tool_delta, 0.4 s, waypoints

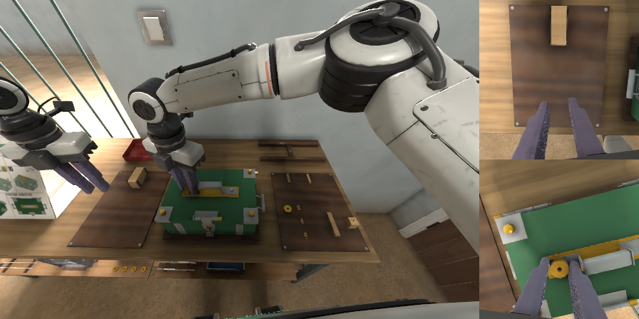R -147 385 264, 0 100 0, 92 0 -40, 29. L -391 366 250, 0 100 -1, 99 0 15, 28. Base. Head -6 46. Camera 1317, 0 72 70, 100 0 0

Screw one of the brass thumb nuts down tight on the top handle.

R499500500500501395500 L500500500 B500500500
